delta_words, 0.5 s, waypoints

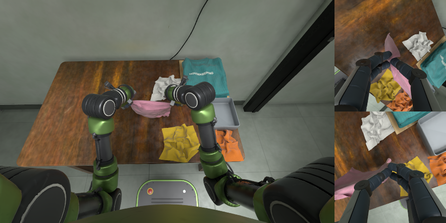R 32 581 391, -1 92 40, 92 16 -35, 0, tips 0 -6 146, 12 4 147, -12 5 148. L -173 580 389, -6 91 42, 66 -28 70, 0, tips 0 7 146, 12 -5 148, -12 -6 147. Base. Head 0 60. Camera 859, 0 87 50, 100 0 0

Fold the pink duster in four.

R left 5 down 27 near 15 tipnear 1t500512494i500490496m500489495 L left 5 down 27 near 15 cw 1t500487494i500511495m500510495 B500500500 E501500
